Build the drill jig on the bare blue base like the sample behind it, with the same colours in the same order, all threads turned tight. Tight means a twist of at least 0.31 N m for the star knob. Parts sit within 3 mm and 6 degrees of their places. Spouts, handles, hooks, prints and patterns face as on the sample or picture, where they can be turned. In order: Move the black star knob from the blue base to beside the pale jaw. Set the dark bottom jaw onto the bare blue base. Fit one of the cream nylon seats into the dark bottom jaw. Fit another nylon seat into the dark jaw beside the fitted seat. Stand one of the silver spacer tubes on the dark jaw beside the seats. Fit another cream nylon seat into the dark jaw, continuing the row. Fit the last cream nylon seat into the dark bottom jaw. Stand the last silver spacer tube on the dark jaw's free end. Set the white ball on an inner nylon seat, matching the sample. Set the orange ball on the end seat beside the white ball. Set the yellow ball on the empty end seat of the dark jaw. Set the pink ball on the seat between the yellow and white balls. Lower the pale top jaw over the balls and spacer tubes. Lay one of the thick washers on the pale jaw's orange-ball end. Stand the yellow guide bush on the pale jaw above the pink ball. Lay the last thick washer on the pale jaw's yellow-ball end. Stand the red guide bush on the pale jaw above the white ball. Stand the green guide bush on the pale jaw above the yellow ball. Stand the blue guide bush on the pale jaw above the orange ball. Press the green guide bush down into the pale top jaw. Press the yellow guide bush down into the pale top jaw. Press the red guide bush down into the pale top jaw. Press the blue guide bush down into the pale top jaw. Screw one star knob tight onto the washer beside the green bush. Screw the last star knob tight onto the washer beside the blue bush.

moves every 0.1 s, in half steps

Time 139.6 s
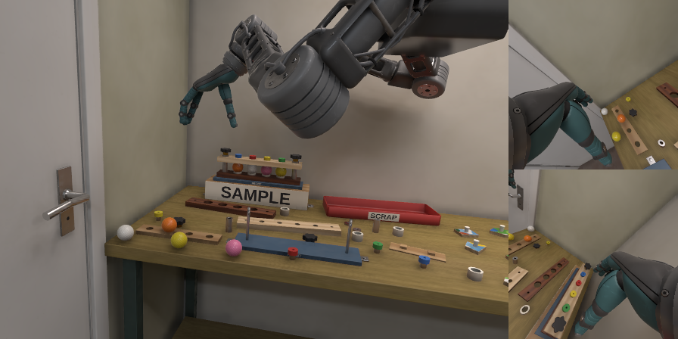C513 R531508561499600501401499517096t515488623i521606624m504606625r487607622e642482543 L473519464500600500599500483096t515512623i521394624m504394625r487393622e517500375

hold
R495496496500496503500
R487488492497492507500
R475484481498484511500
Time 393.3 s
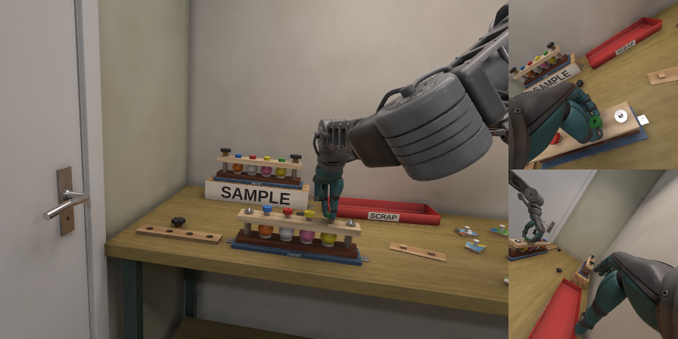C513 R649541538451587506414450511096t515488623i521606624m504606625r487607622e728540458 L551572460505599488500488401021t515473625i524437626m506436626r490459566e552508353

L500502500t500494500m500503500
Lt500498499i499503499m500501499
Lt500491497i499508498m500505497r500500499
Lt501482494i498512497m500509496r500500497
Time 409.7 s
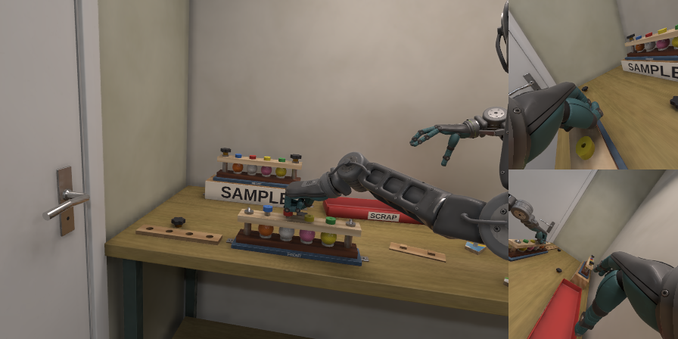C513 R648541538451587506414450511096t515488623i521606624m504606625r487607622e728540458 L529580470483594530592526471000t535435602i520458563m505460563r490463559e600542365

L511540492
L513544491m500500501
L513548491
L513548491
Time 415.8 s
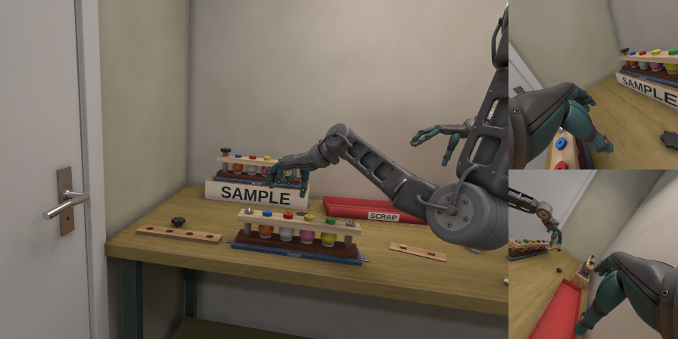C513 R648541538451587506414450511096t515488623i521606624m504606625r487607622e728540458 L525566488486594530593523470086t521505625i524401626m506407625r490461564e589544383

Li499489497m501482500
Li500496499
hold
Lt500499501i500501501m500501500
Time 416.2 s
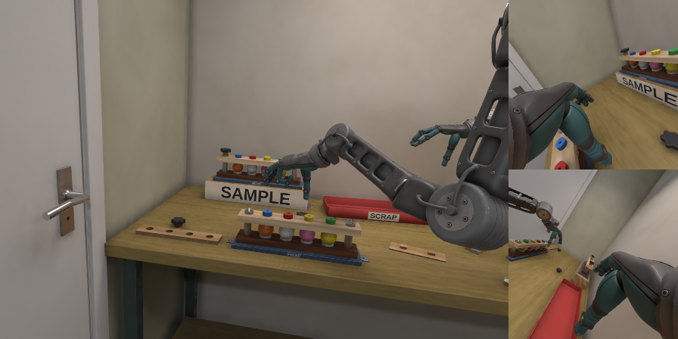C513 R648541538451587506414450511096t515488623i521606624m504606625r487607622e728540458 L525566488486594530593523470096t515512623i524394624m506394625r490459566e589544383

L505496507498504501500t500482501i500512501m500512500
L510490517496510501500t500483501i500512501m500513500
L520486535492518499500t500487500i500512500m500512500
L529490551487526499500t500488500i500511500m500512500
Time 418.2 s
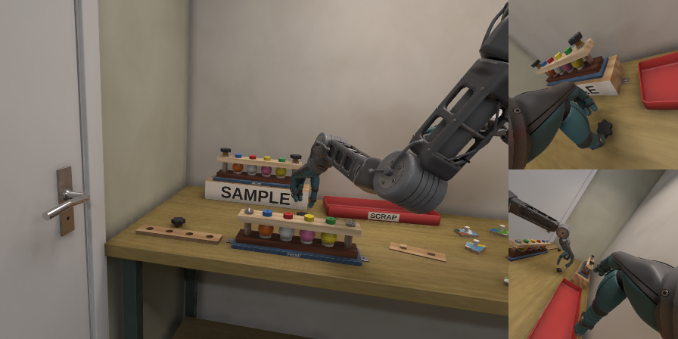C513 R648541538451587506414450511096t515488623i521606624m504606625r487607622e728540458 L544584520500600501551501414049t515485624i524421626m506422625r490460566e575538409

hold
L499502498
L500516500497500500500
L500532500
L501542502
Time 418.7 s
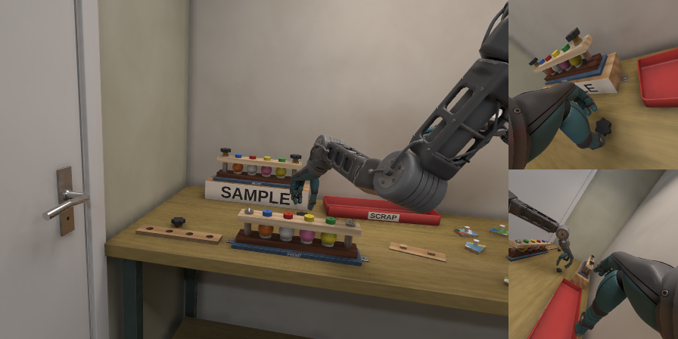C513 R648541538451587506414450511096t515488623i521606624m504606625r487607622e728540458 L544586520500600500551500414049t515485624i524421626m506422625r490460566e575538410

L500542500t500495500i500505500m500505500
L500534500
L500524500t500495500i500506500m500505500
L500514500t500496500i500506500m500505500
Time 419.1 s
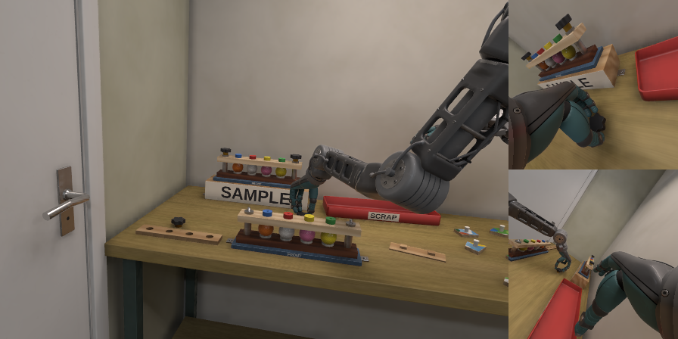C513 R649541538451587506414450511096t515488623i521606624m504606625r487607622e728540458 L544594520500600500551500414039t515481624i524426626m506427625r490460566e577538410

Lt500496500i500506500m500505500
Lt500496500i500506500m500505500
L500500500t500501500i500503500m500505500
Lt500494499i500503499m500502499r500500499
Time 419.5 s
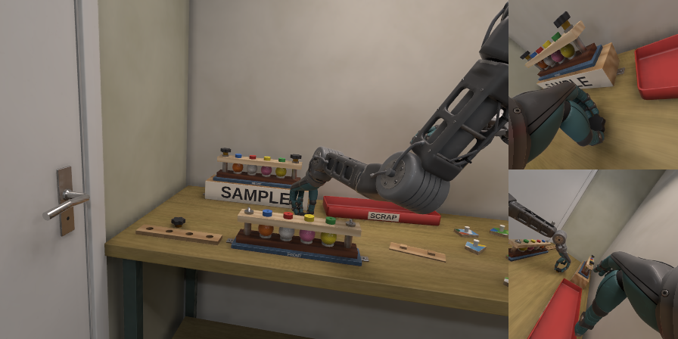C513 R648541538451587506414450511096t515488623i521606624m504606625r487607622e728540458 L544594520500600500551500414033t515480625i524432626m506432626r490460566e577538410

L500502500t501483497i499507498m500505498r500500497
Lt502474493i498511497m500509496
Lt502474492i498512496m500511496r500500497
Lt502473492i498514496m499513495r500500497
Lt502474492r500500497
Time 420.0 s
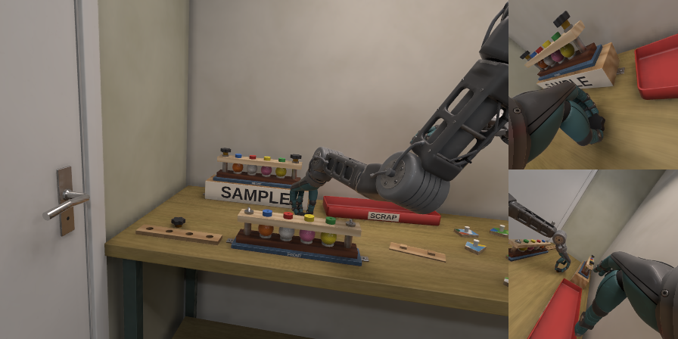C513 R648541538451587506414450511096t515488623i521606624m504606625r487607622e728540458 L544595520500600500551500414030t515477624i523432625m506432625r490460562e577538410

Lr500500497
L500490500r500499497
L499468498e487496495
L495442493r500499497
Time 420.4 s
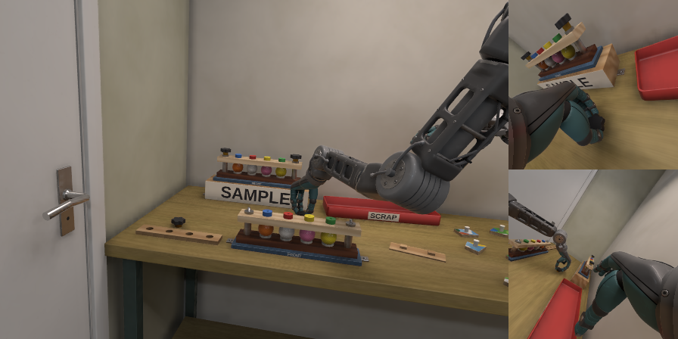C513 R649541538451587506414450511096t515488623i521606624m504606625r487607622e728540458 L544593520500600500551500414030t515477624i523432625m506432625r490459559e576538410

L487420482499498498500
L479412466499496498500
L469412449r500499499
L465424429500496500500
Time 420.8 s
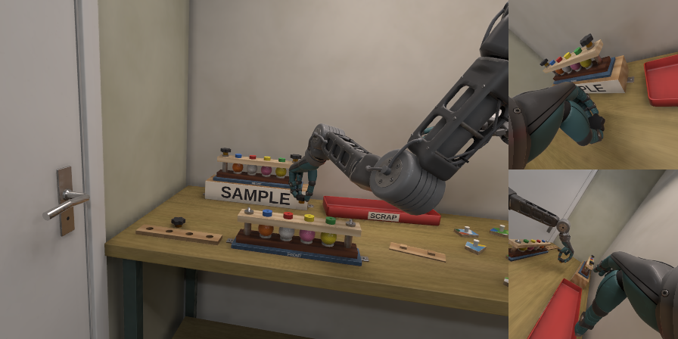C513 R649541538451587506414450511096t515488623i521606624m504606625r487607622e728540458 L540576514500600500552499415030t515477624i523432625m506432625r490458556e571537404

L463436416
L469448407
L477456401499498498500
L493466397499496498500
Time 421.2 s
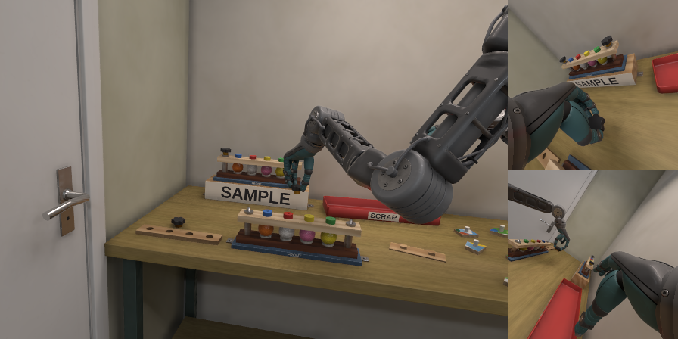C513 R648541538451587506414450511096t515488623i521606624m504606625r487607622e728540458 L534564496500600500554500416030t515477624i523432625m506432625r490457556e567535388

L511476394499496498500
L532484396499496498500
L550490401500496497500
L566494414
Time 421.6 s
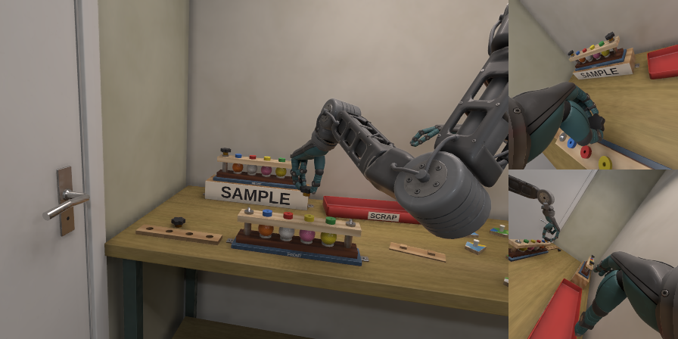C513 R648541538451587506414450511096t515488623i521606624m504606625r487607622e728540458 L539560475501600500556499417030t515477624i523432625m506432625r490457556e570532368

L579498425500498500500
L585502437500498500500
L584506448
L571512462499498498500
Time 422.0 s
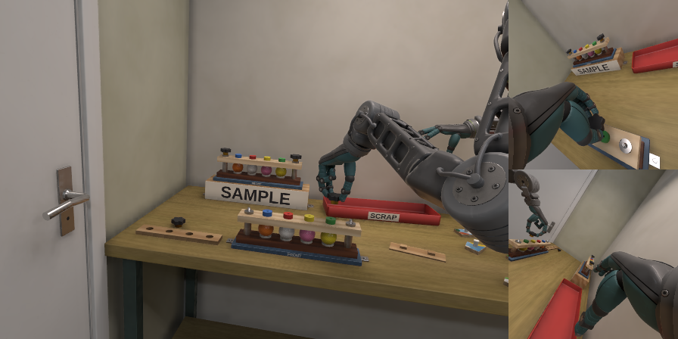C513 R649541538451587506414450511096t515488623i521606624m504606625r487607622e728540458 L555561462501600501557500418030t515477624i523432625m506432625r490457556e579529352

L555520474499498498500
L536524485
L519526492
L506520498
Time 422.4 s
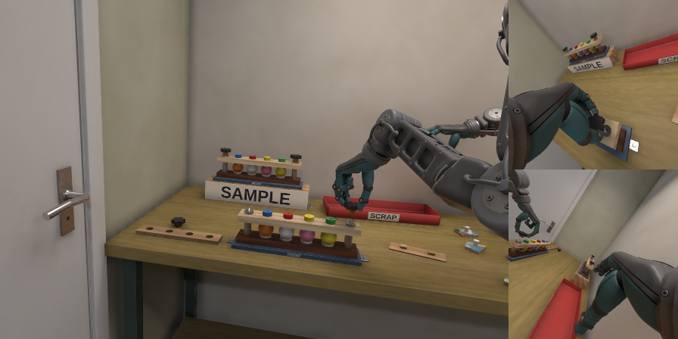C513 R649541538451587506414450511096t515488623i521606624m504606625r487607622e728540458 L564565458501600500558499418030t515477624i523432625m506432625r490457556e584529347

L500514500
hold
L498502501
hold
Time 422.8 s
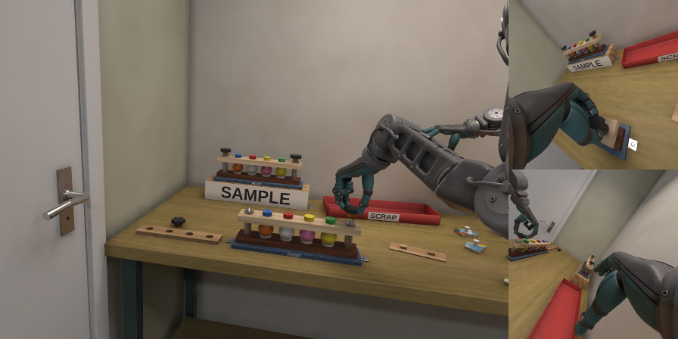C513 R649541538451587506414450511096t515488623i521606624m504606625r487607622e728540458 L564567458502600500558499418030t515477624i523432625m506432625r490457556e585529347

hold
hold
L500502500501498504500
L501506502498498511500
L503510500498500511500
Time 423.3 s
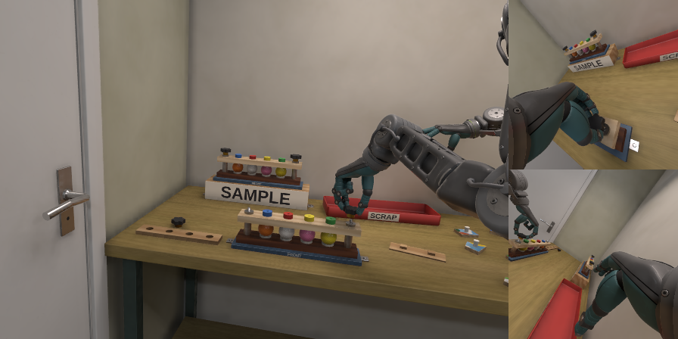C513 R648541538451587506414450511096t515488623i521606624m504606625r487607622e728540458 L563567458500600500559500419030t515477624i523432625m506432625r490457556e586529348

L501510502499500508500
L500510500
L500510500
L502510499
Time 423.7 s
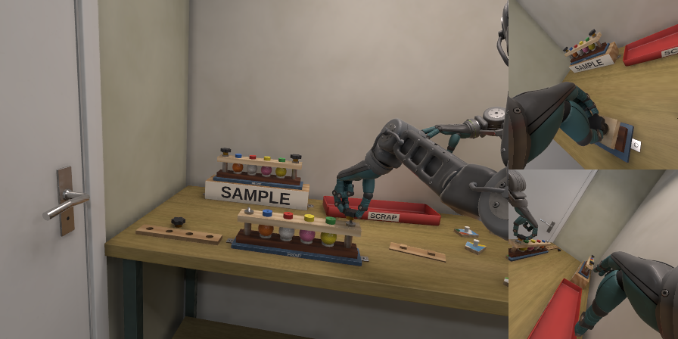C513 R648541538451587506414450511096t515488623i521606624m504606625r487607622e728540458 L563569458495600499559503419030t515477624i523432625m506432625r490457556e587530348

L500500500
hold
hold
hold
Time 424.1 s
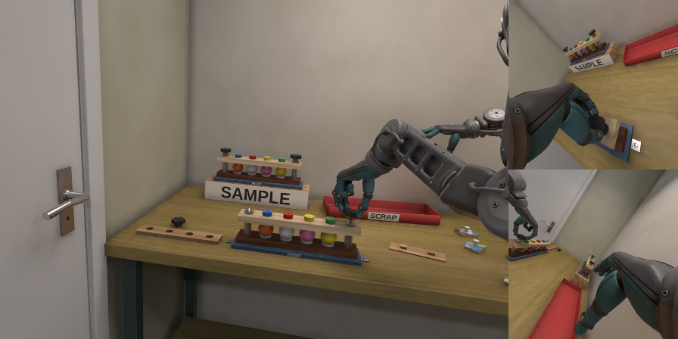C513 R649541538451587506414450511096t515488623i521606624m504606625r487607622e728540458 L563569458495600499559502419030t515477624i523432625m506432625r490457556e587530348

hold
hold
L502496499
L502492499
L500490500
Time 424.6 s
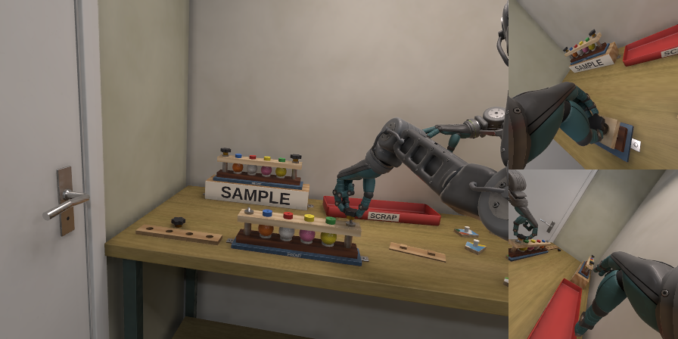C513 R649541538451587506414450511096t515488623i521606624m504606625r487607622e728540458 L564568458495600499559502419030t515477624i523432625m506432625r490457556e587530348

L497490500
hold
L500498500
hold
hold
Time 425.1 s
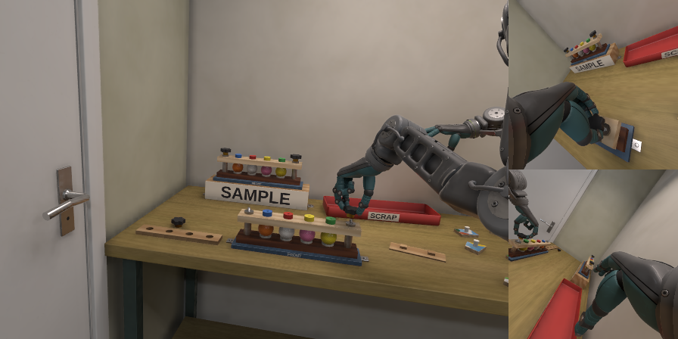C513 R649541538451587506414450511096t515488623i521606624m504606625r487607622e728540458 L564567458495600499559502419030t515477624i523432625m506432625r490457556e586530348

hold
L502502499501500502500
L502506499502500503500
L504508499503502505500
L502510499
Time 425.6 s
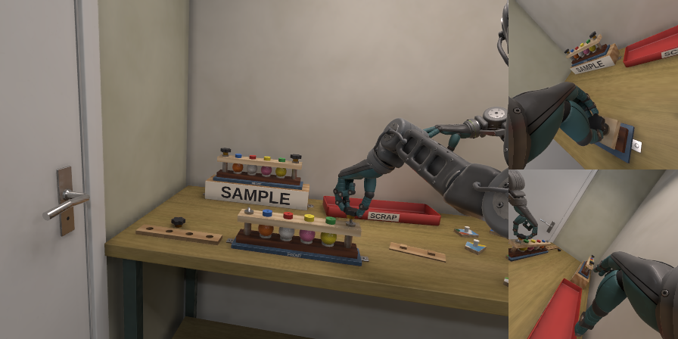C513 R649541538451587506414450511096t515488623i521606624m504606625r487607622e728540458 L564568458492600501558505419030t515477624i523432625m506432625r490457556e587530347

L500510500
L500512500
L500512500
L500498500
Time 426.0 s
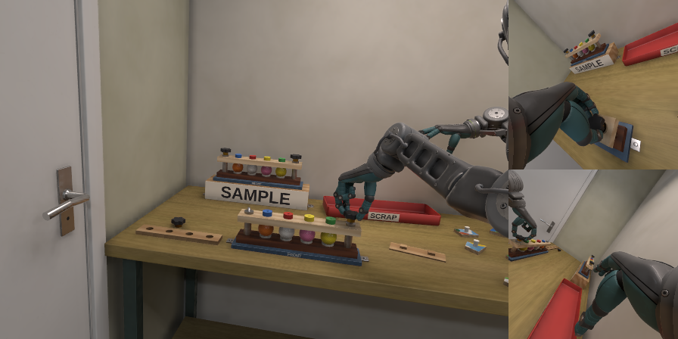C513 R649541538451587506414450511096t515488623i521606624m504606625r487607622e728540458 L564570458492600500558505419030t514477624i523432625m506432625r490457556e588529346

hold
L500492503
hold
hold
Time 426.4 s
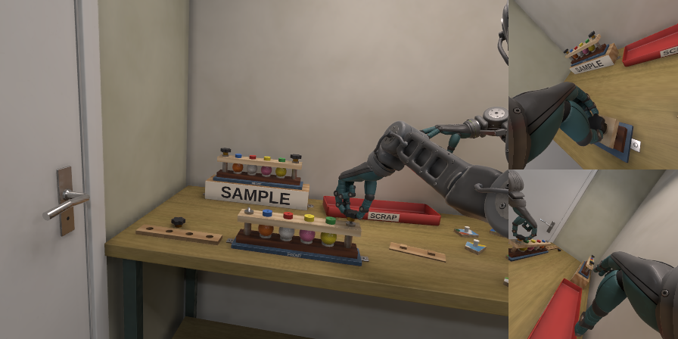C513 R649541537451587506414450511096t515488623i521606624m504606625r487607622e728540458 L564569458492600501558505419030t515477624i523432626m506432625r490457556e588530347

hold
L497498500
L499494498
L500490500
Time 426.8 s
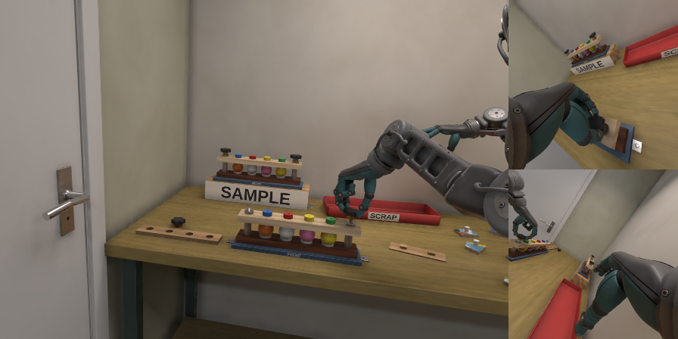C513 R649541538451587506414450511096t515488623i521606624m504606625r487607622e728540458 L564569458492600501558505419030t515476624i523432626m506432625r490457556e587529347

L502490499
hold
L502500499
hold
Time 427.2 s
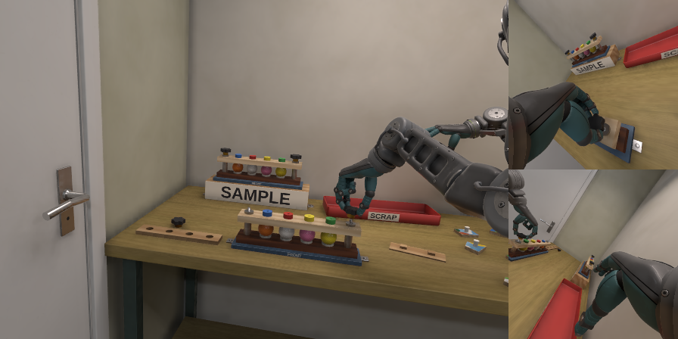C513 R648541538451587506414450511096t515488623i521606624m504606625r487607622e728540458 L564567458492600501558505419030t515476624i523432626m506432625r490457556e587529347

hold
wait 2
L500502500
L500506500
L500508500
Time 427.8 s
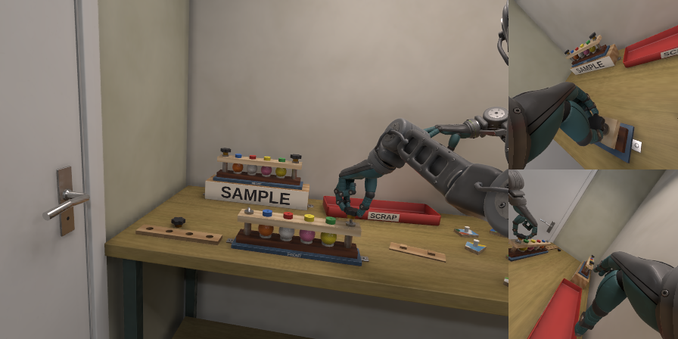C513 R648541538451587506414450511096t515488623i521606624m504606625r487607622e728540458 L564568458492600501558505419030t515476624i523432626m506432625r490457556e588529347

L500510500
L500510500
L499512498
L499510498
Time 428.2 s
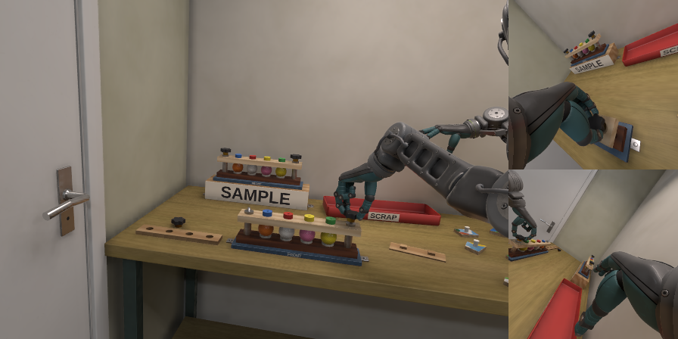C513 R649541538451587506414450511096t515488623i521606624m504606625r487607622e728540458 L564570458492600501558505419030t515476624i523432626m506432625r490457556e588529346

L498510501
hold
L500500500
hold
hold
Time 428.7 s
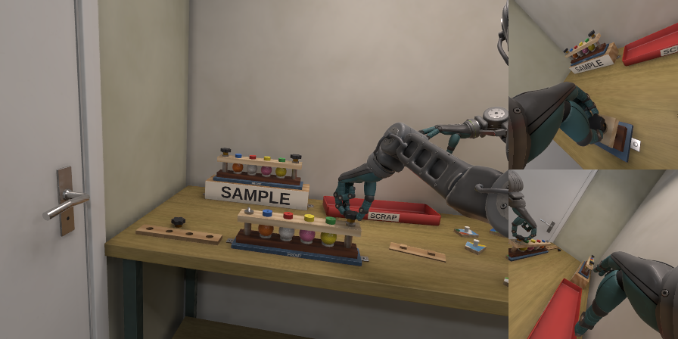C513 R648541538451587506414450511096t515488623i521606624m504606625r487607622e728540458 L564570458493600500558505419030t514477624i523432625m506432625r490457556e588529346

hold
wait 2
L502502499496544501500
L503504500493588500500
L500504497491612501500
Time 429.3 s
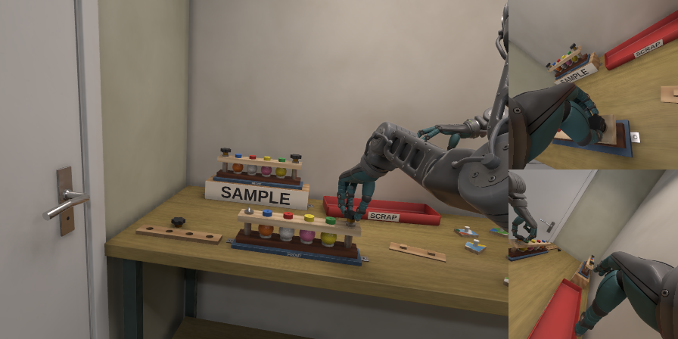C513 R648541537451587506414450511096t515488623i521606624m504606625r487607622e728540458 L564570458492600500524502403030t514477624i523432625m505432625r490457556e576522344

L502506496493608500500
L499506496492604499500
L498506494492600499500e430454540
L497508495490600500500
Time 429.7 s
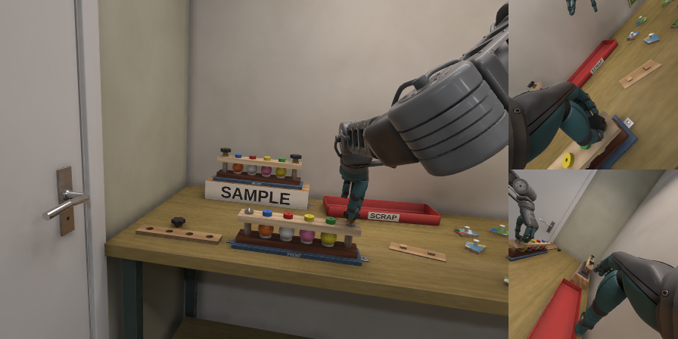C513 R648541538451587506414450511096t515488623i521606624m504606625r487607622e728540458 L564570458492600501456497410030t515477624i523432625m506432625r490457556e554505348

L499508496490604500500
L498506497492594499500
L498500497494558499500
L498498497
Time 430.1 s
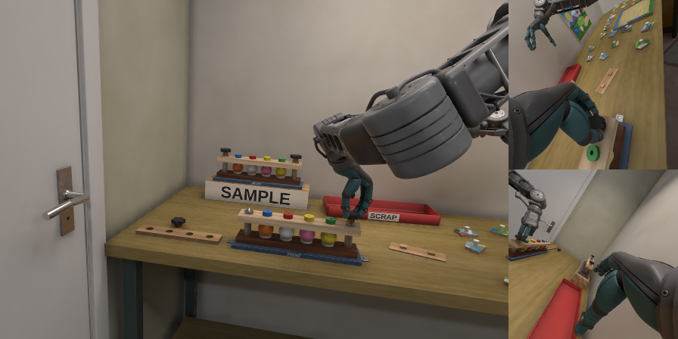C513 R649541538451587506414450511096t515488623i521606624m504606625r487607622e728540458 L564570458493600501417495444030t516477624i523432625m506433624r490457556e550509358

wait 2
L498496497
L498494497
L496494498
L496494498
L496494498500502503500
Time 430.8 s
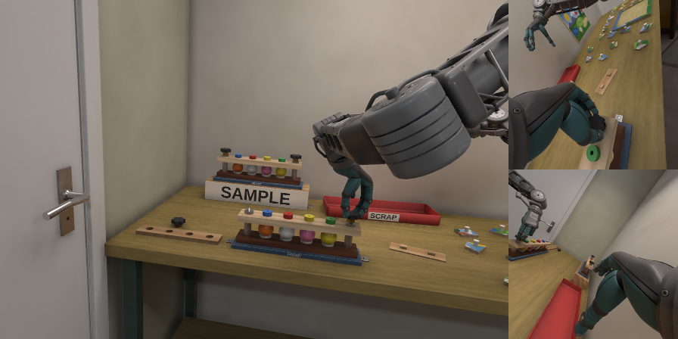C513 R649541538451587506414450511096t515488623i521606624m504606625r487607622e728540458 L564569458493600501417495444030t515477624i523432625m505432625r490457556e550509359

hold
hold
L501500484498496501500t500486497i500507498m500506498
L505504469498494501500t500501500i500501500m500501500
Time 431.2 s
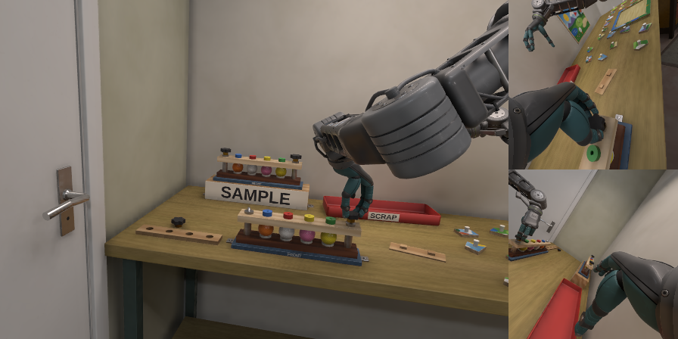C513 R649541538451587506414450511096t515488623i521606624m504606625r487607622e728540458 L564569458493600502417495444030t514477624i523432625m505432625r490457556e550508358

L503506449498490501500t501502500i500498500m500498500
L497506433497486502500t504505500i500496500m500498499
L473504438497484502500t502509500i500490500m500496499r500501502
L453502462498484501500t500507500m500497499r500501505
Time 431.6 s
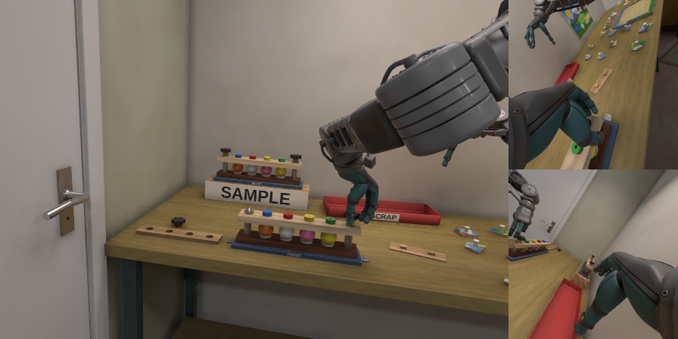C513 R649541537451587506414450511096t515488623i521606624m504606625r487607622e728540458 L564570448492600500422494437041t515482624i523427625m506424625r490458556e550498349

L447500494500484500500m501495500r500503506
L447502515501484502500t500501500r500502506
L445500536500482503500m498504500r500501505
L451500552501480504500m495507500
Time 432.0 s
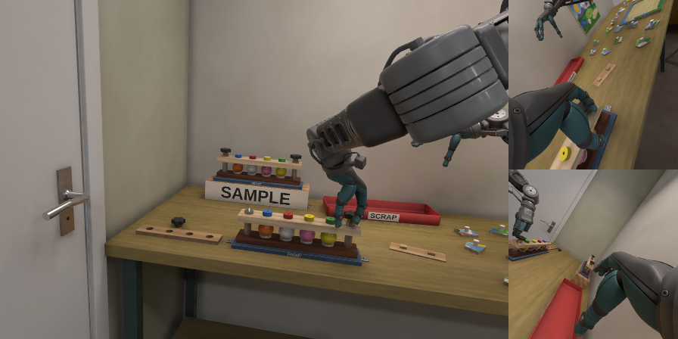C513 R649541537451587506414450511096t515488623i521606624m504606625r487607622e728540458 L557570446495600499427495432052t515486624i524423625m515416625r490460564e549497348

L470500568502478506500m491507500
L497504576501476504500i499494500m491500501
L545508539498478501500m496500501r500500501
L562506505498480501500i502490501m500499501
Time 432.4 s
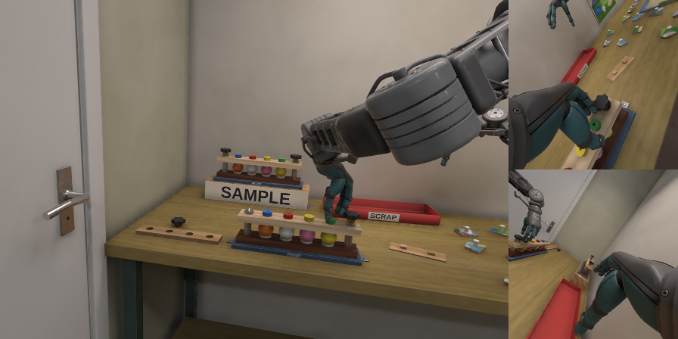C513 R648541538451587506414450511096t515488623i521606624m504606625r487607622e728540458 L554570458492600499437495423046t515486624i521428624m505423625r490460566e549504354

L568504482497484500500i503490501
L573506461498486497500i504493501
L549506448499486498500i503501500
L527504444497486500500i501503500
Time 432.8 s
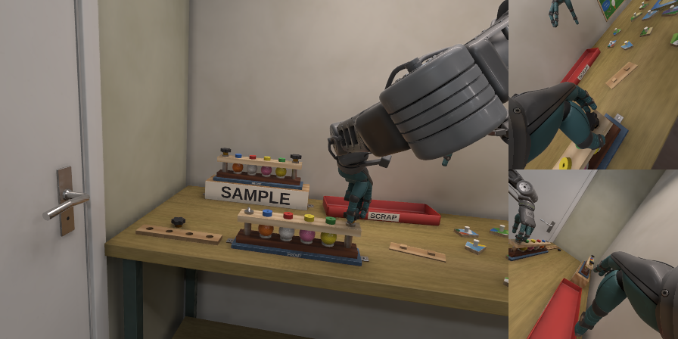C513 R649541538451587506414450511096t515488623i521606624m504606625r487607622e728540458 L565570453493600499446495416054t515486624i524417626m506416626r490460566e551499348

L499502447497486500500i500504500m500507499
L478502455498484501500i499503500m500508499
L458502476500484500500i499502500
L448502500500484500500m499506499
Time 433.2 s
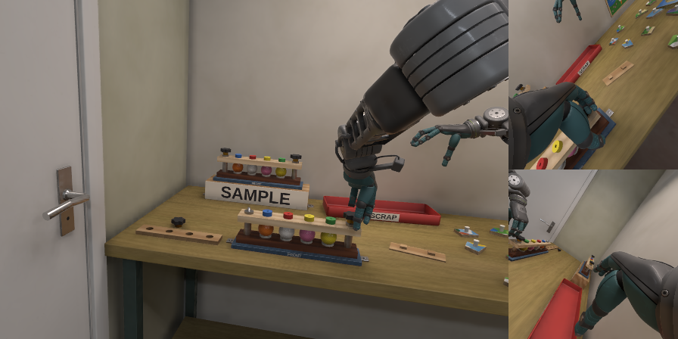C513 R649541537451587506414450511096t515488623i521606624m504606625r487607622e728540458 L564570444494600497454495411051t515486624i524421626m510419625r490460566e550487342

L439504521500482503500m496506499
L435504536498480504500
L457508550498480504500m494497502
L500508552498482501500i500495500m498497502
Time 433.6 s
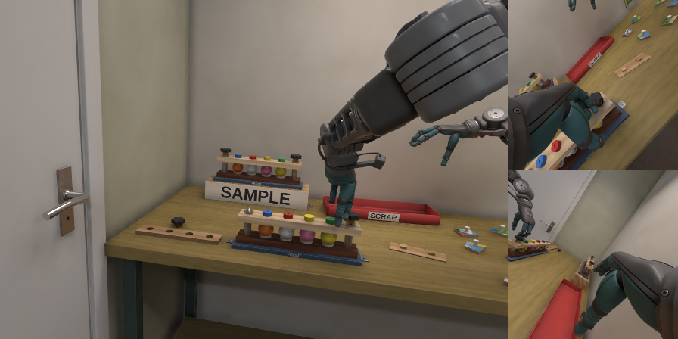C513 R648541538450587506414450511096t515488623i521606624m504606625r487607622e728540458 L554570449493600497463495407044t515486624i523428625m506426624r490460566e550492344

L532506541497482500500i501492500m500496501
L555506530497484500500i502488501
L570504509499484498500i503488501m501498500
L585504489498486497500i503490501m501499500
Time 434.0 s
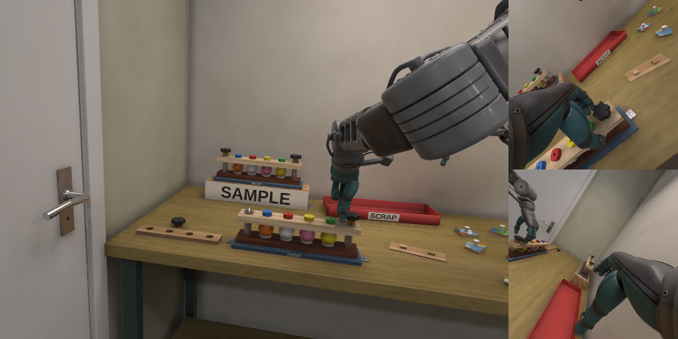C513 R648541538450587506414450511096t515488623i521606624m504606625r487607622e728540458 L560570456494600496475495403051t515486624i522417625m506422625r490460566e553501347

L561502469499486498500i503499500
L542502458500486500500i501503500
L516502450500484500500i500505500m500506499
L496502449498484501500i499505500m500508499
